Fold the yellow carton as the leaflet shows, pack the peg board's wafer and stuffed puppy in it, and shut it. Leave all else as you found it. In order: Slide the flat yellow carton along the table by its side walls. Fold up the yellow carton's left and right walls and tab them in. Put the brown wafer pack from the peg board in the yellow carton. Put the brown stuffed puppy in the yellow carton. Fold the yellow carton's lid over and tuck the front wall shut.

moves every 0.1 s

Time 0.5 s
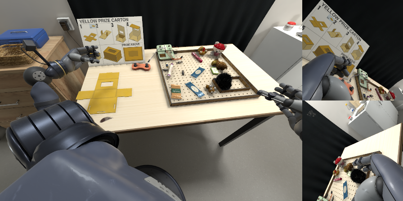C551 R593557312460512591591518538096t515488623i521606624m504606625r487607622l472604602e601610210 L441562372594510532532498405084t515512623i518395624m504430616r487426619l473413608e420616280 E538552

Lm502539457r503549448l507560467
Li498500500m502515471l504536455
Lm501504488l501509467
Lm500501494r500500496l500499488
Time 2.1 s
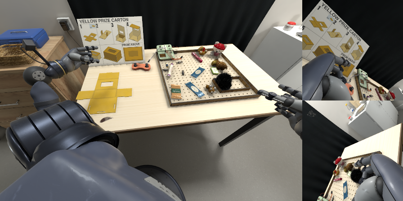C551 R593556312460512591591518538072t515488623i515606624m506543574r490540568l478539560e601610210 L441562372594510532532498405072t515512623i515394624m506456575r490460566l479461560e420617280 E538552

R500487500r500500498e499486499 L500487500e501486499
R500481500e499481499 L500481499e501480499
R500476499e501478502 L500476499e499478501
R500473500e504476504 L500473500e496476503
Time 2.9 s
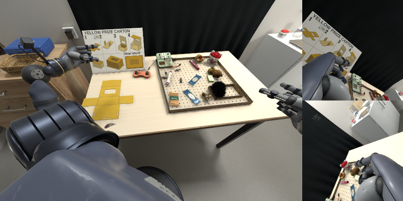C551 R593555312460512591591518538072t515488623i515606624m506543574r490540567l478539560e602610211 L441560372594510532532498405072t515512623i515394624m506456575r490460566l479461560e419617281 E538552

R500479500e500480500 L500480500e500480500
R500479500e500480500 L500479500e500480500
R500480500e499480499 L500480500e500480499
R500481500e499480498 L500480499e501480499
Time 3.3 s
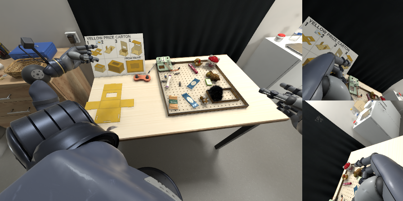C551 R593555312460512591591518538072t515488623i515606624m506543574r490540567l478539560e602610211 L441561372594510532532498405072t515512623i515394624m506456575r490460566l479461560e419617281 E538552

R500479499e500479500 L500479499e500479500
R500480499e500480500 L500479500e500480500
R500482500e499481498 L500483500e502481499
R500488500e496484495 L500488500e504484496
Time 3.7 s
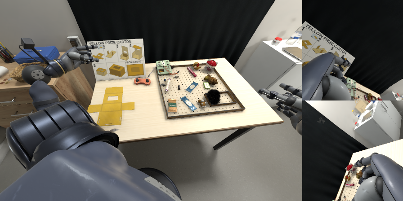C551 R593556312460512591591518538072t515488623i515606624m506543574r490540567l478539560e602610211 L441561372594510532532498405072t515512623i515394624m506456575r490460566l479461560e420617281 E538552

R500494500e497492496 L500494500e503491497
hold
hold
hold
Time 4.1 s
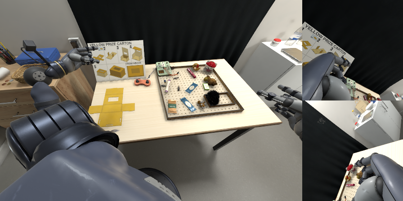C551 R593557312460512591591518538072t515488623i515606624m506543574r490540567l478539560e601610210 L441562372594510532532498405072t515512623i515394624m506456575r490460566l479461560e420616280 E538552

hold
R498504501500495503500t500502501i500498501 L503501500501502501500t500498501i500502501
R496509503500490507500t500510502i500490502 L507504500502504503500t500490502i500510502
R496513504501485512500t500512501i500488501 L511507501504506504500t500488501i500512501
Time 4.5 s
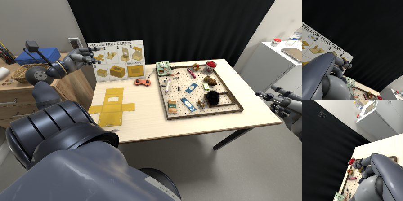C551 R591559313450509586585525547063t515493624i515597626m506543574r490540567l478539560e601610208 L443564372595512528528501404062t515507624i515403626m506456575r490460566l479461560e421617280 E538552

R496514503503482517500t500513501i500490500 L513509501505508505500t500487501i500510500
R498513501506483523500t500508500i500494497 L514509501506508505500t500492500i500506497
R500511500507485527500i500491488 L514509501506508505500i500509488
R502512500507488530500t500501497i501488482e482512489 L513510501506508505500t500499497i501512482
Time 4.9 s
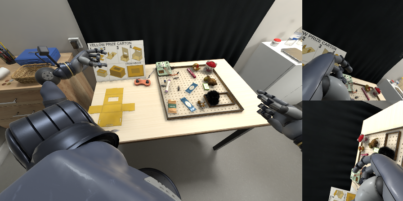C551 R590563313433480571558546567045t515504625i515583618m506543574r490540567l478539560e599611200 L449568372597518518516511402044t515496625i515417618m506456575r490460566l479461560e422617282 E538552

R502514501507491532500t500505493i501490486 L514510501506509505500t500495493i501510486
R500516502506492533500t501511485i501491494 L514510501507509505500t501489485i501509494
R497517502505492534500t501510484i501490499 L513509501507509506500t501490484i501510499
R494516502504492535500t501510489 L513510500507508506500t501490489
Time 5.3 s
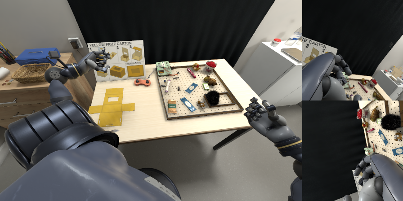C551 R590569313445443560522560577026t517516609i517570608m506543574r490540567l478539560e587618198 L455573372597524507501522403026t517484609i517430608m506456575r490460566l479461560e424618284 E538552

R492515502503492535500t500509496i500495500 L513510500507508505500t500491496i500505500
R491514501501492534500t501511499i501496500 L514510500507509505500t501489499i501504500
R491512500500491533500t500501499i501497499r500500499e467511504 L514510501507509506500t500499499i501503499m500500499
R492509499500490533500t500505498i501491496m500500498r500500497l501500498 L514510501508509506500t500495498i501509496m500500497r500499498l500500498
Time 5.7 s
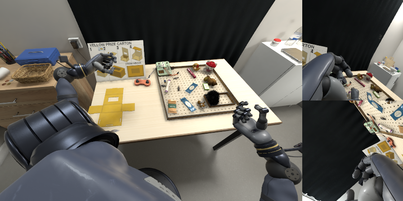C551 R588573313470422555485561578015t517525607i518565608m506543574r490540566l478539560e573624199 L461577372595531499488531406014t517475607i518435608m506456574r490460566l479461560e425618287 E538552

R493507498500489534500t500501500i499500500m500500501r500501500l501500500e481505498 L515510501508510506500t500499500i499500500m500501500r500499500l500501500
R494505497499489534500t500503500m500500501r500500501e493501492 L515510501508510506500t500497500m500500501r500500501l500500501
R496505497497488533500i500501501r500500501l500500501e493501492 L515509500508510506500i500499501l500500501
R497503497496487532500t501507498i502492497m500500498r500500498l500500498e492501494 L514509500509510506500t501493498i502508497m500499498r500500498l500499498
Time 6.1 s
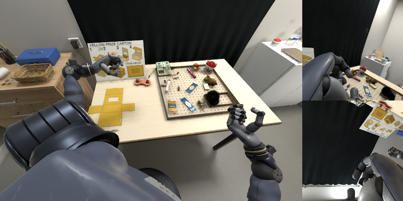C551 R587576312507417555441541569011t517528606i518563607m506543574r490540566l479539559e567625197 L468582371590541488469542414010t517472606i518437607m506457574r490460566l478461560e425617291 E538552

R498503497496487532500t501501500i500501500m500501500r499500500l500499500 L514510500509510506500t501499500i500499500m500499500r499500500l501500500
R498503498495488532500r500500501l500500501 L514509501508509506500m500500501r500500501
R498504499493488532500t500498501m500500501r500500501l500500501 L514509501508509507500t500502501l500500501
R498505500491488532500 L515508500508510507500
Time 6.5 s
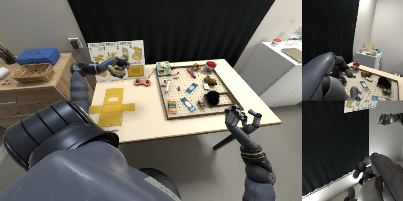C551 R587578312530430565418515555011t518529606i518565607m506544574r490540566l479539560e565625194 L473586372584550482455548424010t518471606i518435607m506456574r490460566l479461560e426616296 E538552

R498507502490489532500 L515509500508510506500
R496509504490493532500 L514508501509510506500
R494512506489497532500 L514508501508510507500
R492514506489502528500 L514508501508509507500
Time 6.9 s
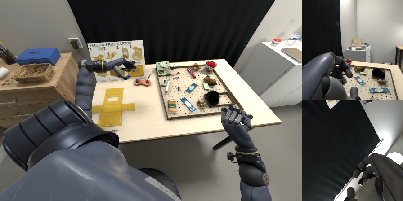C551 R586583314550461578413481546011t518529606i518565607m506543574r490540566l479539560e569624189 L479591372576561476440551439010t518471606i518435607m506456574r490460566l478461560e426614302 E538552

R492515506489507524500 L514509500508509507500
R491514505490510519500 L514509500508509507500
R491512504490512516500 L514509500509509507500
R490510503489512515500 L514509500509509507500
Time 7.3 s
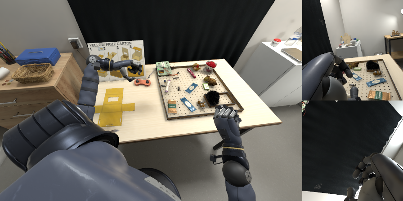C551 R582591317570495572432464564011t518529606i518565607m506543574r490540566l479539560e570624190 L485596372564573475425550457010t518471606i518435607m506456574r490460566l478461560e426612307 E538552

R491509502487510515500 L514509500508509507500
R492511503486504517500 L514509500508509508500
R493512504485499520500 L514509500508509508500
R495511505485495522500 L514509499508509507500
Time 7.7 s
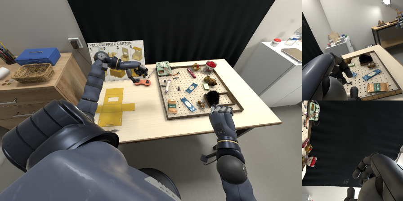C551 R579597318569529566445462574011t518529606i518565607m506543574r490540566l479539560e577623197 L491600372551582476415545474010t518471606i518435607m506456574r490460566l478461560e426609312 E538552

R496511505486493523500 L515509499509509507500
R497510504487493523500 L514509499509509507500
R499509503486493523500 L514509499509509507500
R499509503485493523500 L514509499508509506500
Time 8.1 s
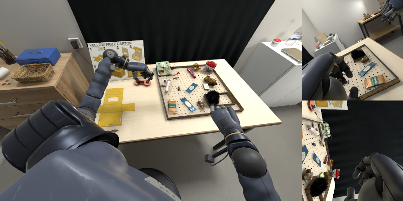C551 R577603319547562562450460577011t518529606i518565607m506543574r490540566l479539560e590617203 L497605371539590481408538492010t518471606i518435607m506456574r490460566l478461560e428607317 E538552

R499510503484494524500 L514509500508509506500
R499510504483495524500 L513509499509510507500
R498511505480495523500e515488523 L513509499509510507500
R494511506478494523500 L513508499509509506500
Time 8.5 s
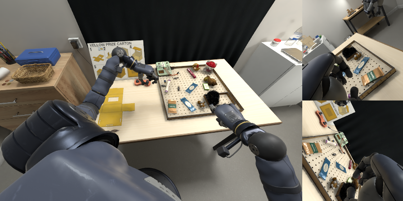C551 R575609320517589543457467584011t518529606i518565607m506543574r490540566l479539560e599611212 L502609372527595488405528510010t518471606i518435607m506456574r490460566l478461560e430604322 E538552

R491510506477493522500 L512508499509508506500
R490506505480492518500 L509507499507507505500
R490502503486493513500 L506504500505506503500
R494500501493496507500
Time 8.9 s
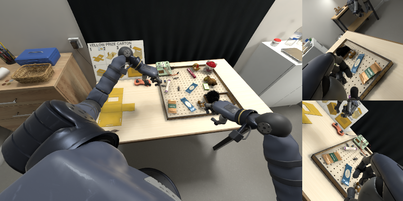C551 R570612321491598519455479587011t518529606i518565607m506543574r490540566l479539560e602606223 L505612371520598495405521522010t518471606i518435607m506456574r490460566l478461560e432603324 E538552

hold
L500500499
hold
hold
hold
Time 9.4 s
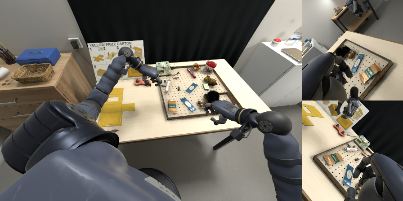C551 R570612321490598519455479587011t518529606i518565607m506543574r490540566l479539560e602606224 L505612371520598495405521522010t518471606i518435607m506456574r490460566l478461560e433603325 E538552

B500500503
B501500511
B501500523
R499500501 L499500501 B502500536
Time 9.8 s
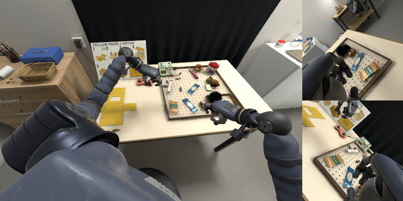C551 R570612321490598519455479587011t518529606i518565607m506543574r490540566l479539560e602606225 L505612372520598495405521522010t518471606i518435607m506456574r490460566l478461560e431603324 E538552

R498500501 B503500547
L498500500 B504500556
B504500563
L499499500 B504500570
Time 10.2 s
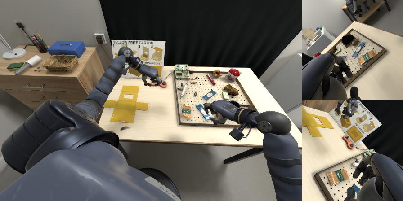C551 R570612321490598519455479587011t518529606i518565607m506543574r490540566l479539560e602606227 L505612371520598495405521522010t518471606i518435607m506456574r490460566l478461560e430603323 E538552

R499500500 L499499500 B504500574
B504500577
B505500578
B505500576
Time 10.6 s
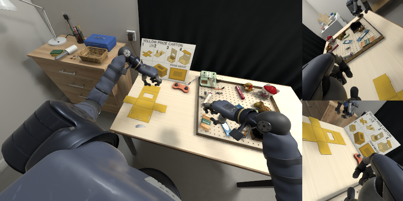C551 R570612322490598519455479587011t518529606i518565607m506543574r490540566l479539560e602606224 L505612372521598495405521522010t518471606i518435607m506456574r490460566l478461560e432603325 E538552

B504500572
B504500567
B504500560
B503500551
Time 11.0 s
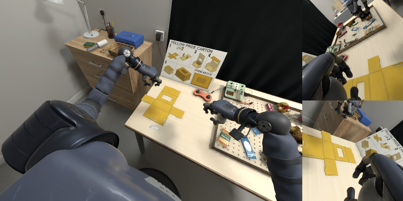C551 R570612322490598519455479587011t518529606i518565607m506543574r490540566l479539560e602606224 L505612372521598495405521522010t518471606i518435607m506456574r490460566l478461560e433603325 E538552

B502500541
R501499499 L501500499 B502500530
B502500517
R502500499 L502500499
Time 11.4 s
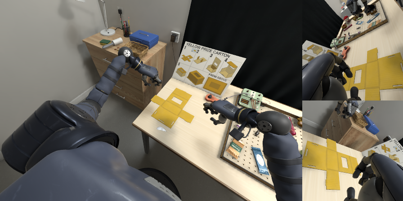C551 R570611321491598519455479587011t518529606i518565607m506543574r490540566l479539560e602606225 L505612371521598495405521522010t518471606i518435607m506456574r490460566l478461560e432603324 E538552

hold
L501499500
L500499500
hold
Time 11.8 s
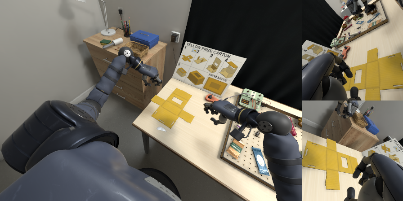C551 R570612321490598519455479587011t518529606i518565607m506543574r490540566l479539560e602606224 L505612372521598495405521522010t518471606i518435607m506456574r490460566l478461560e433603325 E538552

hold
hold
E489501
E463502
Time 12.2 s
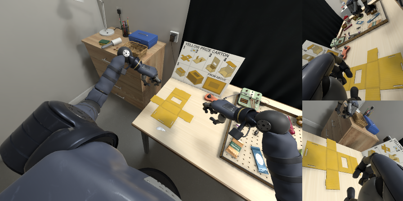C551 R569612322490598519454479586011t518529606i518565607m506543574r490540566l479539560e602606225 L504612372521598495404521521010t518471606i518435607m506456574r490460566l478461560e432603324 E537552

E429504
E398505
E380506
E378506
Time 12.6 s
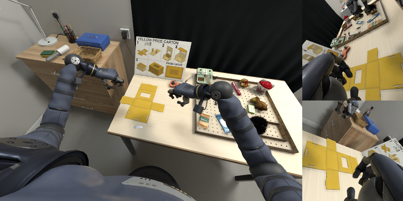C553 R533611341484598514426479564011t518529606i518565607m506543574r490540566l479539560e599606262 L455611363521598503403521485010t518471606i518435607m506456574r490460566l478461560e404602293 E516553

E392506
E422504
hold
hold
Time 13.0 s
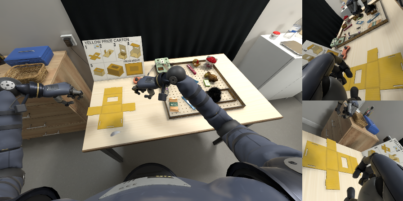C554 R490611345480598507407479530011t518529606i518565607m506543574r490540566l479539560e581605297 L409611335518598511417521449010t518471606i518435607m506456574r490460566l478461560e390602251 E493554

hold
hold
hold
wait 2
R494512502500497499500 L501512503500503501500
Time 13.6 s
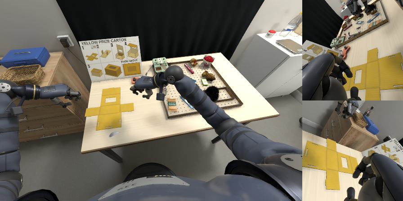C554 R489611345480598507407479529011t518529606i518565607m506543574r490540566l479539560e580605298 L408611334518598511417521448010t518471606i518435607m506456574r490460566l478461560e389602250 E493554

R486525505500493498500 L501526506499506501500
R480536508500490498500 L502537509499509502500
R477542509500488498500 L502544511499510503500
R476545509500488498500 L502547511499511503500
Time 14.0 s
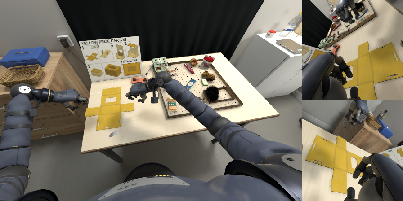C554 R481625347482598503403482516011t518529606i518565607m506543574r490540566l479539560e574606300 L408626338516598507411518458010t518471606i518435607m506456574r490460566l478461560e392603253 E493554

R475544509500488497500 L502546511499511503500
R476544509500488497500 L502545511500511503500
R477542508500489498500 L502542510500510502500
R482535506500491499500 L502534507500507502500
